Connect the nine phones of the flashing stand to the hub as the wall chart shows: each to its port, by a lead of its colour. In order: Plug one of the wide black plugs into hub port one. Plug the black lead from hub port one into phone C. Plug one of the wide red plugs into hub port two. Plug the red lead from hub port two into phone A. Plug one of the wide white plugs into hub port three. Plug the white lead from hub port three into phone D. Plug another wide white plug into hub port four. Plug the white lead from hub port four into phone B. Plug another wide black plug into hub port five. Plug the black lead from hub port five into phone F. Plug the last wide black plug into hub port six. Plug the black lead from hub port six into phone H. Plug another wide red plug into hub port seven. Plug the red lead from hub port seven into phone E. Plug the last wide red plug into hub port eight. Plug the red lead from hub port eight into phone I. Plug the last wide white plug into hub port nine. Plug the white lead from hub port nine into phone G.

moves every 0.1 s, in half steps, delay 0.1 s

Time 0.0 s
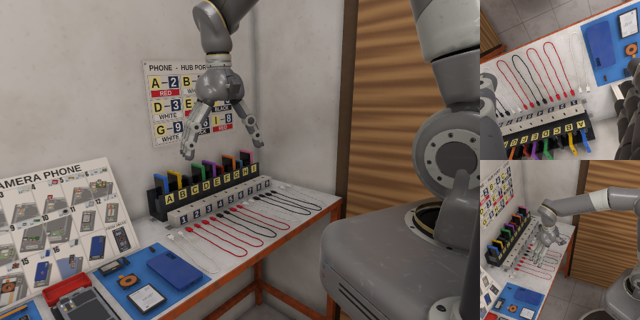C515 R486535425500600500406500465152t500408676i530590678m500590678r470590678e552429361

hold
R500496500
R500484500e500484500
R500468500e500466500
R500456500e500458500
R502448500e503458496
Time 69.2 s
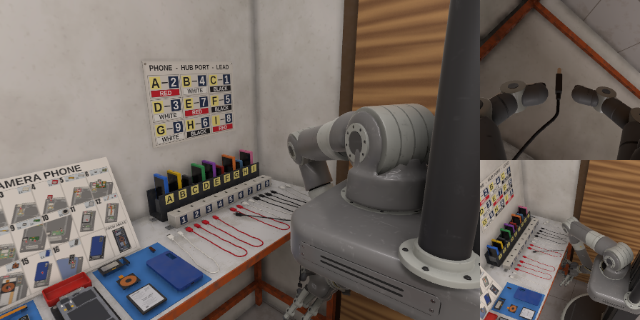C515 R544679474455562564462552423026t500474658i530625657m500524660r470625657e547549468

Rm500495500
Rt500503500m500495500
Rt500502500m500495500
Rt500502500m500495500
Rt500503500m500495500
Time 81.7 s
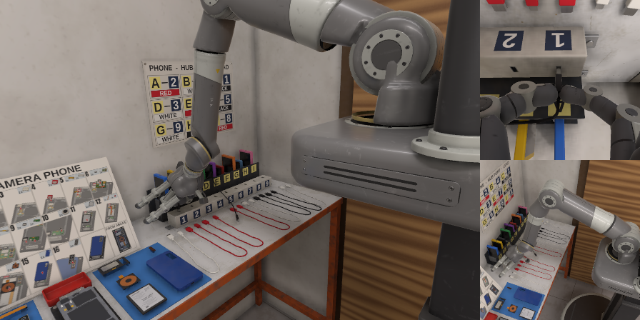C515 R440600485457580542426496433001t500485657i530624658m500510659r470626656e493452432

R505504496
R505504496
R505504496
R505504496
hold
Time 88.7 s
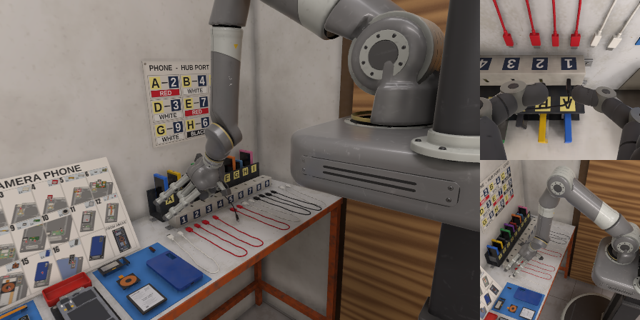C515 R460592473463585537426497433026t500474658i530625657m500524660r470625657e503437431

R584488497483498483500
R584488497483498483500
R584488497484500481500
R584488497484500481500
R582490496483498482500
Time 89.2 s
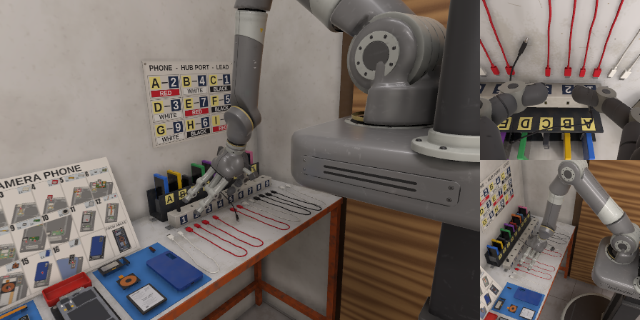C515 R484589472476594524427499432027t500474658i530625657m500524660r470625657e518429435

R584490497481498481500
R585490498481498481500
R584488497483498482500
R582488496483498483500
R581490497483498482500
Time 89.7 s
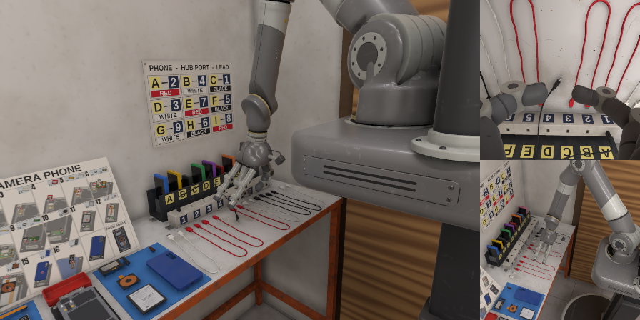C515 R507586470492599508428500430027t500474658i530625657m500524660r470625657e534424439

R574492498484500484500e526498507
R562492498485500486500e517500503
R543494498490500489500e511502504
R528496500494500494500e505502503
R513500501e499502502
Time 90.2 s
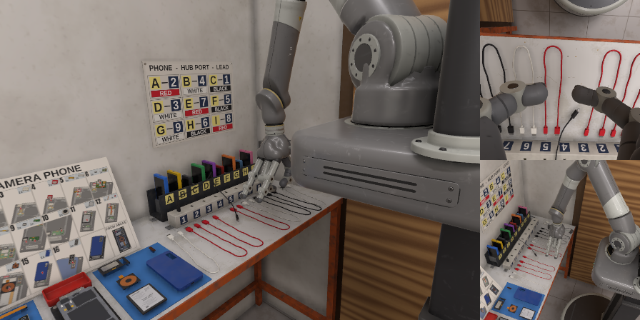C515 R526583469505600495429500430027t500474658i530625657m500524660r470625657e542423440

R503500499499500497500e497502501
Re497502501
hold
R499500502
R492504505500504500500
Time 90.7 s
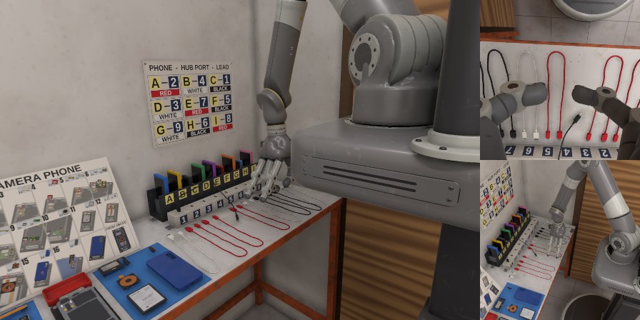C515 R528583469507600493429500430027t500474658i530625657m500524660r470625657e542423441

R483510509499508502500
R467518515499514502500
R454524522499520502500
R443530529499526502500
R435534531499530502500
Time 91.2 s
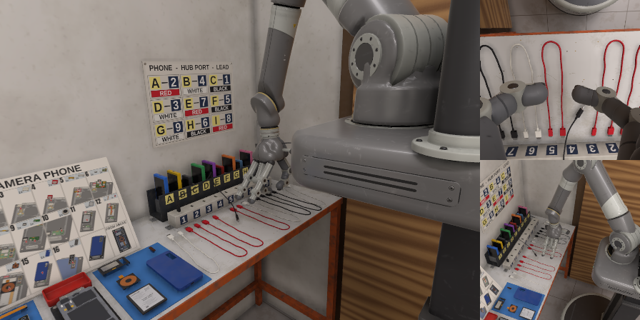C515 R521587472505600492422499438027t500474658i530625657m500524660r470625657e539428444

R434536533498530503500
R433534534498530503500
R434534533498530503500
R435536531498530503500
R444540527499526502500
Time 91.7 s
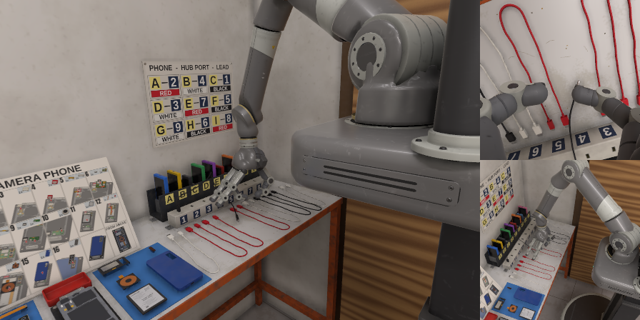C515 R502597482501599489407496464027t500474658i530625657m500524660r470625657e529441451

R454540522499520502500
R470540515501514503500
R484536507501506503500
R493526503
R499516502502500501500
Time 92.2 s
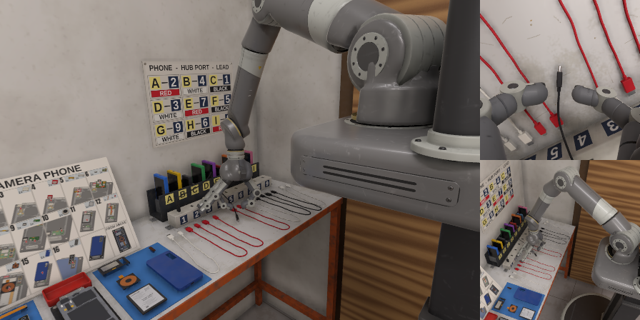C515 R491608487498599487402495480027t500474658i530625657m500524660r470625657e523454455

hold
R500502500
R500500500
hold
hold
R500504500
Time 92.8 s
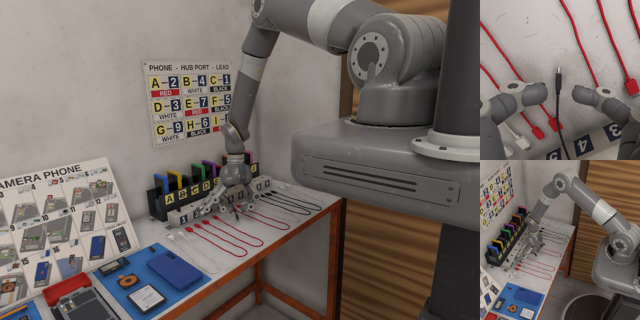C515 R491610487497599488402495480027t500474658i530625657m500524660r470625657e522456456

R500510500
R499518502
R499522502
R498524499
R498520499
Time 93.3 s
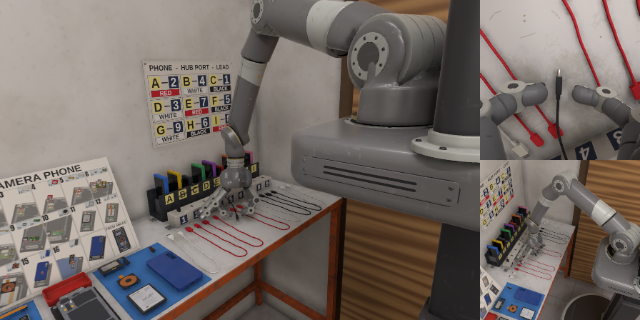C515 R491614487497599488402495480027t500474658i530625657m500524660r470625657e522459457

R500514500
R500510500
hold
R500502500
hold
hold
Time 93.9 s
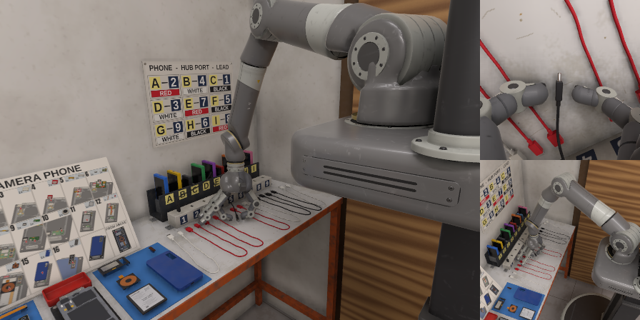C515 R490617487497599488402495480026t500474657i530625657m500524660r470625657e521462458

Rt500506501m500495500
hold
Rm500495500
Rt500504500m500495500
Rm500495500
Rt500497500m500495500
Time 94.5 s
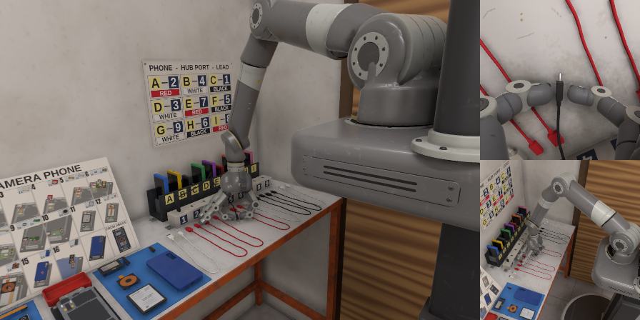C515 R491617487497599488402495480014t500480658i530625657m500518660r470625657e521462458

Rm500495500
Rm500495500
Rt500498501m500495500
Rm500495500
Rt500501501m500498500
Rt500505499i500498501m500495497r500499501
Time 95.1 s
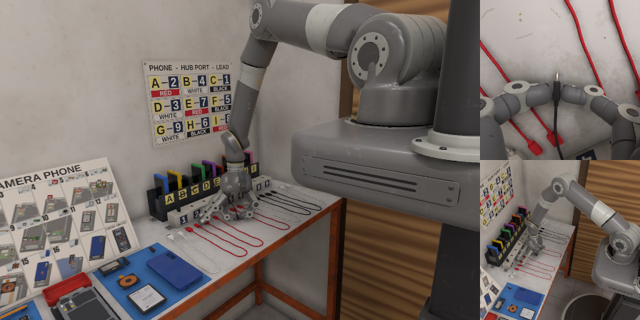C515 R490617487497599488402495480008t500478657i530625657m500510660r470625657e521462458

Rt500510496i500495504m500488492r500495504
Rt500514493i500492506m500481487r500492507
Rt500514493i500492506m500481487r500492507
Ri500492506m500480488r500492506
Rt500510496i500492506m500485491r500492506
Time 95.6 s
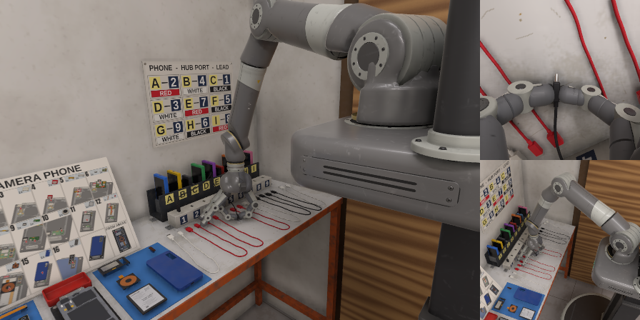C515 R490618487497599488402495480002t500482656i530618662m500507658r470619662e521462458

Rt500507497i500492505m500488494r500492506
Rt500509496i500492505m500486492r500492505
Rt500510495i500492505m500484490r500492506
Ri500512492r500511490
Ri500513491r500512490
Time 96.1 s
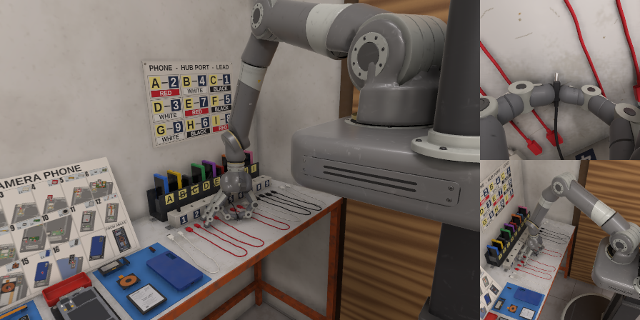C515 R490617487496599488402494480002t500482657i530606670m500508659r470613666e522462458

hold
Ri500511490r500508493
Ri500508493
Ri500505496r500502498
hold
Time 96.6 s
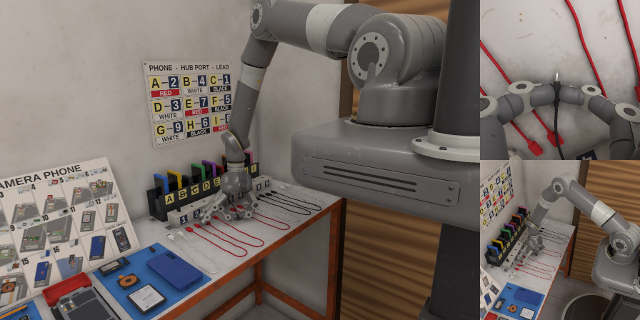C515 R490618487497599488402495480002t500483657i530623658m500508659r470625657e521462458

hold
hold
hold
R500492500
R500484500
R500476500
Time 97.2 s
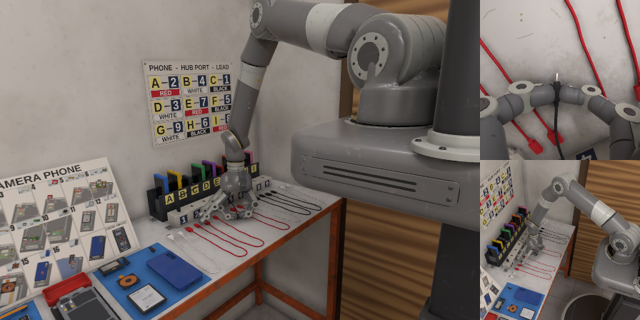C515 R490616487497599488402495480002t500483657i530625657m500508659r470625656e521462458

R500470500e497476489
R500464500
R500464500
R500478500
hold
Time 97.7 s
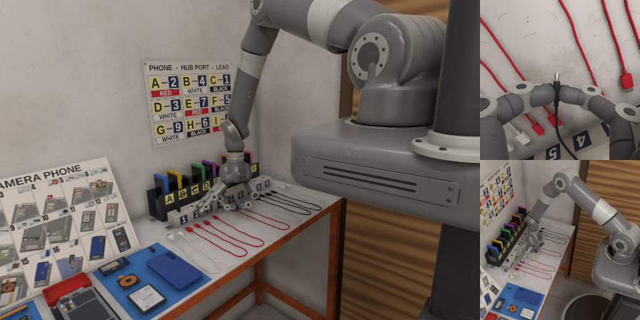C515 R490608487497599488402495480002t500483657i530625657m500508659r470625656e522454455

hold
hold
R500498500
hold
R500498500
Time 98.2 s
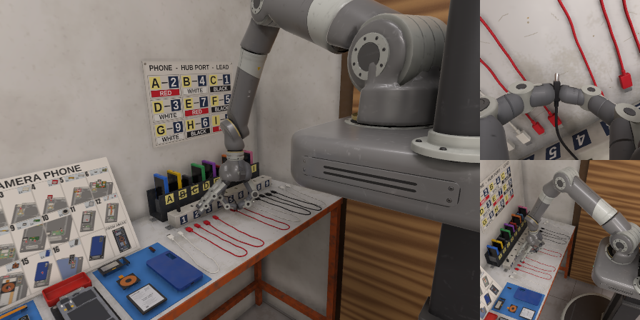C515 R490607487497599488402495480002t500483657i530625657m500508659r470625656e522454455

hold
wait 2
R502498497502498501500
R505498491506496506500
R511498486510494511500
R514498480513492513500
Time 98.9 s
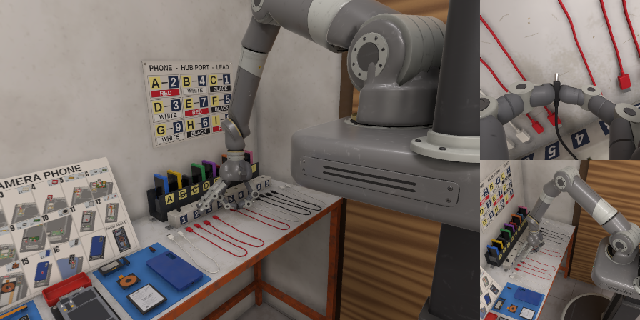C515 R491607486496599490403493478002t500483657i530625657m500508659r470625656e523452455

R517498475519490516500
R520496470522488518500
R523496469525488517500
R522496471525488517500
R520498470525488517500
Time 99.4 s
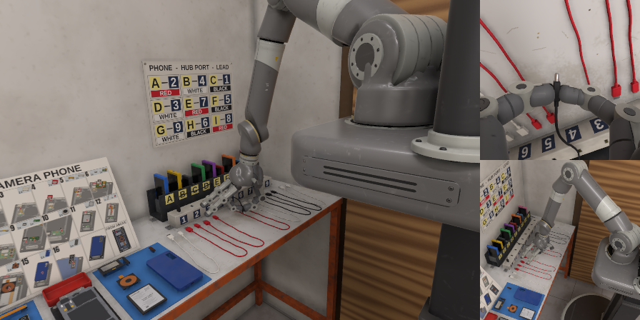C515 R496606480481598507407485467002t500483657i530625657m500508659r470625656e533445455

R520498470525488517500
R521498468525488517500
R520498470526488515500
R522498471528490515500
R522498471528490515500e531540526
